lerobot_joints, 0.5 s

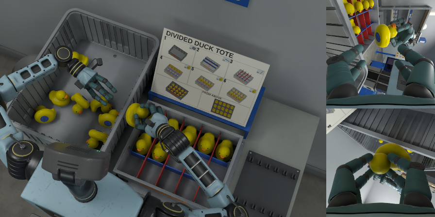R joints 29 44 -42 136 -129 55 66, 421 7 292, 43 76 -49, -87 20 -44, 27, tips 19 -22 130, 19 21 131, -19 20 130, -19 -21 131. L joints 64 64 -73 94 150 -75 90, 431 151 295, -24 -91 -33, -5 -33 94, 66, tips 18 41 131, 19 -42 131, -19 -41 131, -19 40 131. Torso joints 681. Base. Camera -112 -323 1699, 37 18 -91, 40 -92 -1
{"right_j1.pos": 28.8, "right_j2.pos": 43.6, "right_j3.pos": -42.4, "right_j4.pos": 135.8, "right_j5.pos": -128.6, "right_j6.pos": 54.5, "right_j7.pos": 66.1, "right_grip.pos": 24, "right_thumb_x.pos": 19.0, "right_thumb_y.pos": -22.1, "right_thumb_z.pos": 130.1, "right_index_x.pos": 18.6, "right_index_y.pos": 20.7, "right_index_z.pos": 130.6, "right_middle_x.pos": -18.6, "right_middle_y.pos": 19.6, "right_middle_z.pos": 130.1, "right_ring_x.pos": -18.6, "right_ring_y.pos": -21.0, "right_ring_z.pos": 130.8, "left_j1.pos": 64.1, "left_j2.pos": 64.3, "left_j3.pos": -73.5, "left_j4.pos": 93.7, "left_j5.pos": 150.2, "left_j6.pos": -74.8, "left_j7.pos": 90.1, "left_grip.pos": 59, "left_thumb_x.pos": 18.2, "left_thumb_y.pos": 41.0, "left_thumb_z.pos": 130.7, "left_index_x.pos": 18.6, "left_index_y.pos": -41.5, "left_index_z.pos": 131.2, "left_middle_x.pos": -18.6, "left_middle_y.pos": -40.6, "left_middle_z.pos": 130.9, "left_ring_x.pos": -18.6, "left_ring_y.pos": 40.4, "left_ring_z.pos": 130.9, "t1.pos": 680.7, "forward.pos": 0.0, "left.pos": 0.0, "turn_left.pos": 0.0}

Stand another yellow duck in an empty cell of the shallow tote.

{"right_j1.pos": 41.0, "right_j2.pos": 61.4, "right_j3.pos": -44.3, "right_j4.pos": 130.2, "right_j5.pos": -95.8, "right_j6.pos": 65.5, "right_j7.pos": -1.3, "right_grip.pos": 10, "right_thumb_x.pos": 18.0, "right_thumb_y.pos": -11.1, "right_thumb_z.pos": 127.1, "right_index_x.pos": 18.6, "right_index_y.pos": 1.7, "right_index_z.pos": 123.6, "right_middle_x.pos": -18.6, "right_middle_y.pos": 2.6, "right_middle_z.pos": 124.1, "right_ring_x.pos": -18.6, "right_ring_y.pos": -1.0, "right_ring_z.pos": 122.8, "left_j1.pos": 64.8, "left_j2.pos": 76.6, "left_j3.pos": -72.6, "left_j4.pos": 98.7, "left_j5.pos": 132.6, "left_j6.pos": -79.2, "left_j7.pos": 76.5, "left_grip.pos": 59, "left_thumb_x.pos": 18.2, "left_thumb_y.pos": 40.7, "left_thumb_z.pos": 130.7, "left_index_x.pos": 18.6, "left_index_y.pos": -41.1, "left_index_z.pos": 131.1, "left_middle_x.pos": -18.6, "left_middle_y.pos": -41.1, "left_middle_z.pos": 130.9, "left_ring_x.pos": -18.6, "left_ring_y.pos": 41.4, "left_ring_z.pos": 131.0, "t1.pos": 680.7, "forward.pos": 0.2, "left.pos": 0.1, "turn_left.pos": 0.0}
